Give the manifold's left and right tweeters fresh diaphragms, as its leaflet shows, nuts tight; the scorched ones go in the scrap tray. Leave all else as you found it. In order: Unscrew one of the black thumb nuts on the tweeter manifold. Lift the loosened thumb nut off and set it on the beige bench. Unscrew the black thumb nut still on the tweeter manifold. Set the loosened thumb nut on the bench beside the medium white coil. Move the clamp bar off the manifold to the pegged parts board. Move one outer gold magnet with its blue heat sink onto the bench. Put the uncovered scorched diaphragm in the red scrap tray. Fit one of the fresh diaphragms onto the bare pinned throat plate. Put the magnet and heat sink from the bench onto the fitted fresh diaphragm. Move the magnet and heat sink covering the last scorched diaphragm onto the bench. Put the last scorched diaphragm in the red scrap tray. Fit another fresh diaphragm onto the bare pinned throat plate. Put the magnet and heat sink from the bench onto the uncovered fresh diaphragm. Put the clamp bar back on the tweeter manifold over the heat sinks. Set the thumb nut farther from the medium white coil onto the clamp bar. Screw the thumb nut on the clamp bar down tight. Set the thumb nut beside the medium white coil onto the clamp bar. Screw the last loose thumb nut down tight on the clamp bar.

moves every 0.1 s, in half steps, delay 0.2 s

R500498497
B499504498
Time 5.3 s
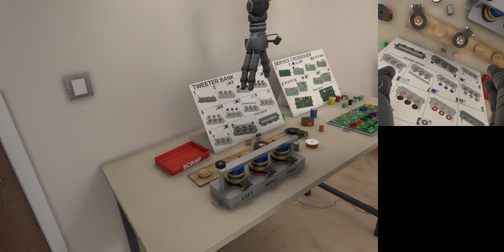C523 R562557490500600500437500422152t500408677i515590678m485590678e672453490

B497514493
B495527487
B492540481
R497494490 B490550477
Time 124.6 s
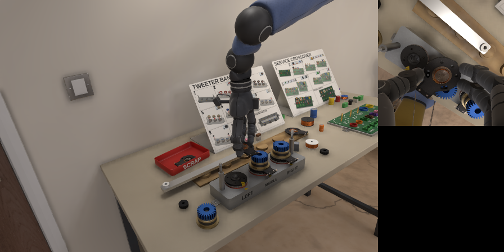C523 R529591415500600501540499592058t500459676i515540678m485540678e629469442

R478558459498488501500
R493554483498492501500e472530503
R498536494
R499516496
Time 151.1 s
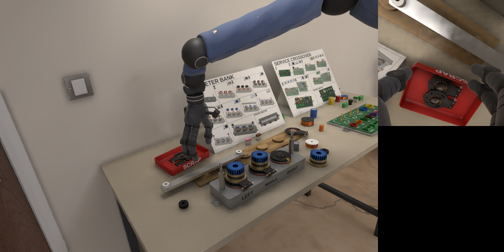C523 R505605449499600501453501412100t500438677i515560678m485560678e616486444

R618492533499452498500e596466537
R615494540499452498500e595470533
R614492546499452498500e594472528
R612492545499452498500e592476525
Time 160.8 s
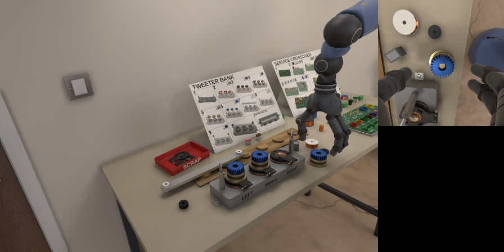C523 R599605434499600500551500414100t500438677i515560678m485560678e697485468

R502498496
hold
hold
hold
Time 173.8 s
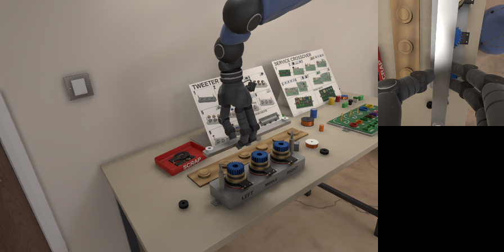C523 R529581413505600499551497414021t500479675i515523678m485522678e629465439

R506524495
R502516496
R500502497
R500494497
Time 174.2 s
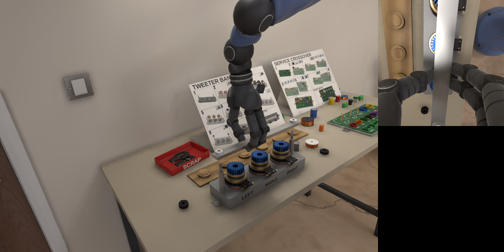C523 R534585412506600499551496414021t500479675i515523678m485522678e631467442

hold
hold
R499502498502498499500
R498506497502496499500
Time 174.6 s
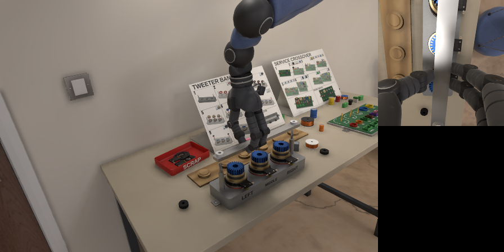C523 R534585412506600499551496414021t500479675i515523678m485522678e631467442

R499508496
R500508497
R500508497
R500508497
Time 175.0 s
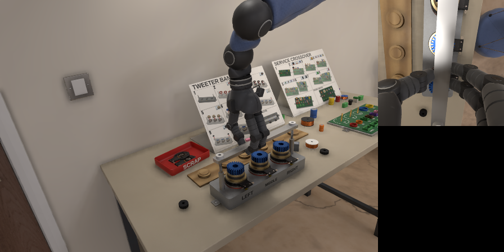C523 R533587412506600499553496415021t500479675i515523678m485522678e630468442

R500508497
R500504497
R499500496
hold
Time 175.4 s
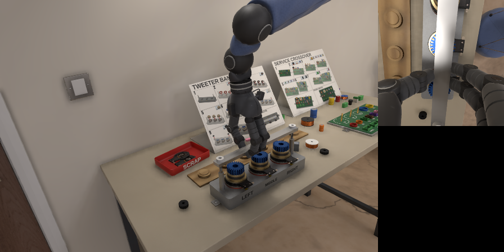C523 R534589412506600499553496415021t500479675i515523678m485522678e629470443

R500496497
hold
hold
R500498497
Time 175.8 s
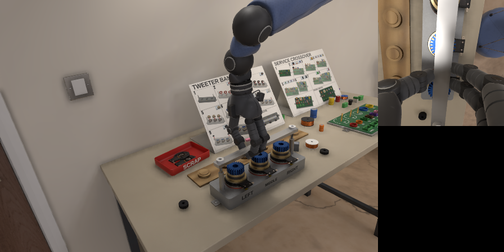C523 R534590412506600499553496415021t500479675i515523678m485522678e629470443

R499500496
R499502496
R500502497
R500502497
R500504497
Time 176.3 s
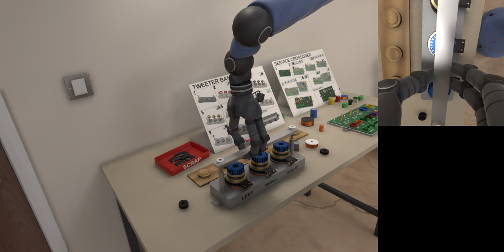C523 R533591412506600499553496415021t500479675i515523678m485522678e629470443

R500506497
R500508497
R499508496
R499510496500500500500
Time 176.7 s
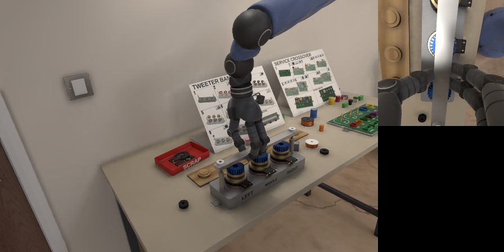C523 R534592412506600499553496415021t500479675i515523678m485522678e629471443

R502510496498500501500
R502508499e504508509
R500504497500500503500e502506506
R499502496t500534483i500468485e503508508
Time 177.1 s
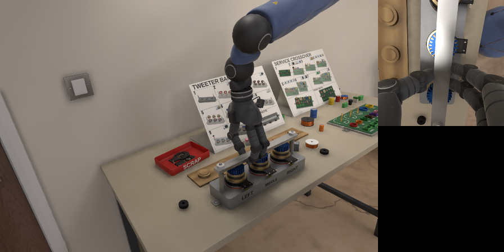C523 R534595412505600498553496415021t500479675i515523678m485522678e629474445

R499502496498500501500e502508506
hold
R500496497
R502498499
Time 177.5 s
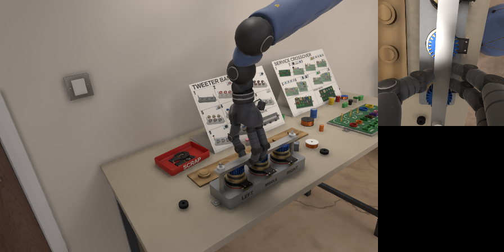C523 R534597412504600497553495415021t500479675i515523678m485522678e630474446

hold
R500496497
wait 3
R500498497t500518493i500483494m500484495
Rt500501500i500499500m500499500
Rt500499500i500501500m500501500
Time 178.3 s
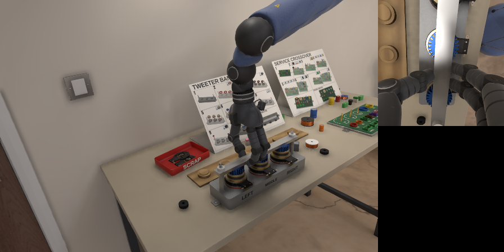C523 R534597412504600497553495415021t500479675i515523678m485522678e630474446

Rt500498500i500503500m500502500
Rt500497499i500503499m500503499
R499496498500502500500t500494500i500505500m500505500
R498474497501504502500t500493500i500504500m500505500
R494450495501508502500t500495501m500503500
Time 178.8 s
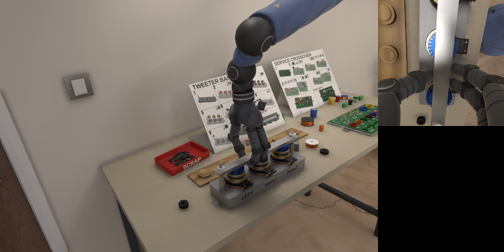C523 R534597412504600497553495415028t500475675i515526678m485526678e630474446

R476436488500516500500i500501500
R452438481500524500500
R423458472503530500500e441492456
R400480464503532500500e417506446
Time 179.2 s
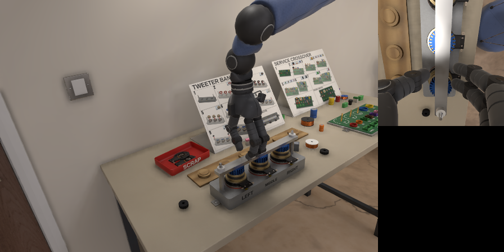C523 R530586410502600497544496410038t500469676i515530678m485529678e629470443

R389498459503534500500e404524446
R390512461503536500500e401536445
R395528460503536500500e405528433
R399542462504536502500e410530430
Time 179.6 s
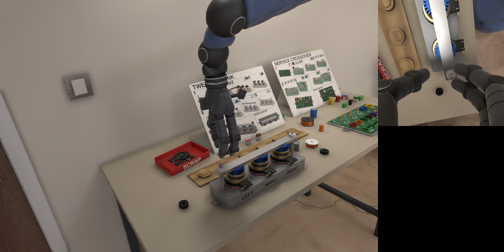C523 R508583403502600497520497402038t500469676i515530678m485529678e609473430

R409560467504534502500e416554445
R424578473502534503500e425574465
R450582482502530503500
R473576490504524502500
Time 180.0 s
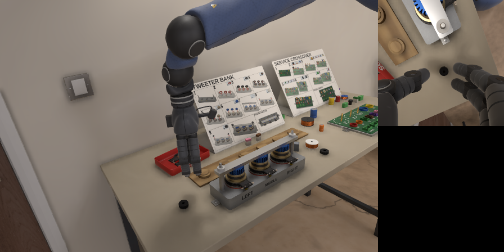C523 R489592397502600498497498400038t500469676i515530678m485529678e594479419

R491556494502518503500
R500536497502510503500
R502516499
hold
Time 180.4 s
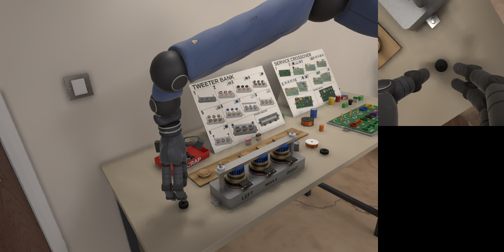C523 R481609394501600499477500403038t500469676i515530678m485529678e585493417

hold
R502498499
hold
hold
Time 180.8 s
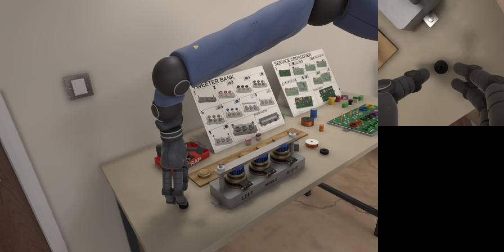C523 R481610394500600500476500403038t500469676i515530678m485529678e585494417

hold
R500498500
hold
R502498499
hold
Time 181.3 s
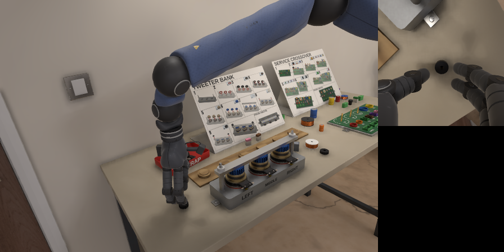C523 R481610394500600500476500403038t500469676i515530678m485529678e585494418

hold
R502520499
R503542498500502500500
R503542498
R502528499
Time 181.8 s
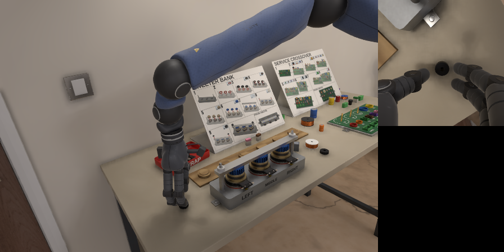C523 R481615394500600500476500403038t500469676i515530678m485529678e584497419

R502512499
hold
hold
hold
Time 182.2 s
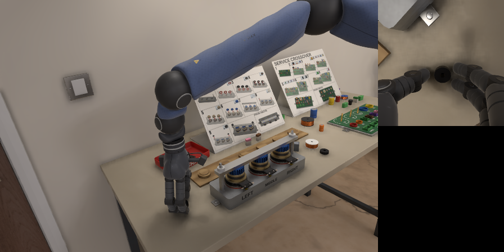C523 R481619395500600500476500403038t500469676i515530678m485529678e584499419

R500500497t500503500i500496500m500497500
Rt500511500i500488500m500489500
hold
Rt500511500i500490500m500489500
Rt500503499i500498499m500498499
Rt500507497i500495498m500496498
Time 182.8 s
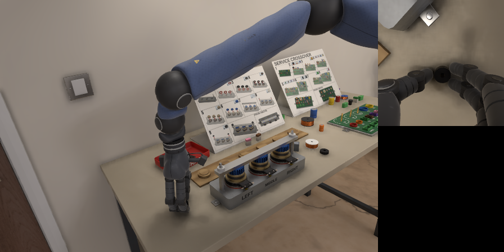C523 R481619395500600500476500403022t500477676i515521678m485522678e584499419

R500498497500498500500t500510495i500492496m500494497
R500476497498492501500
R502452499498480501500t500511496i500491497m500492497e507464490
R503438500500448500500t500510497
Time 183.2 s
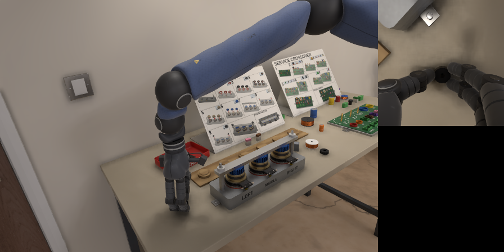C523 R481617394500600500478500402019t500479676i515520678m485520678e584498419

R502434496500414500500
R505434496500400500500m500492498
R506436498500398500500e514428458
R507436500498398501500e514428455
